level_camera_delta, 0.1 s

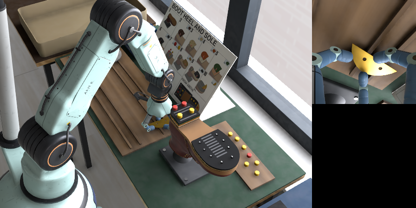R 19 1134 990, 0 100 1, 83 -1 55, 39, tips 0 -30 134, 24 12 131, -23 12 131. Base. Camera 1947, 0 72 70, 100 -1 0

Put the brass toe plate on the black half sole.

R500486500500500500496t500501500i497500500m503500500 B500500500
